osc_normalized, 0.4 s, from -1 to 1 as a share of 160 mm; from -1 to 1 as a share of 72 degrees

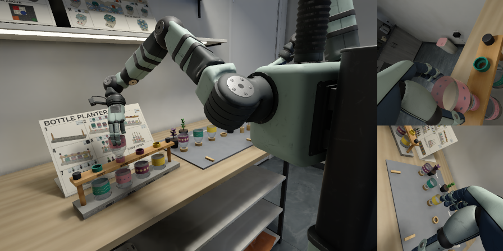R 388 -236 1133, 1 0 -100, 64 76 1, 81, tips 13 -10 103, 18 89 104, 3 90 105, -11 90 102. L 396 451 1001, 0 0 -100, 99 -11 0, 61, tips 13 -3 104, 20 -76 105, 6 -76 105, -8 -34 55. Base. Camera -284 471 1218, 88 -38 -28, -41 -91 -5

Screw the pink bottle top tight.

[0.000, 0.000, 0.000, 0.000, 0.000, 0.000, -1.00, 0.000, 0.000, 0.000, 0.000, 0.000, 0.000, 0.000, 0.000, 0.000, 0.000, 0.000, 0.000, 0.002, 0.001, 0.002, 0.000, 0.000, 0.000, 0.09, -0.002, -0.025, 0.000, 0.000, 0.036, 0.000, -0.003, 0.035, 0.000, 0.000, 0.000, 0.000, 0.000, 0.000, 0.000]
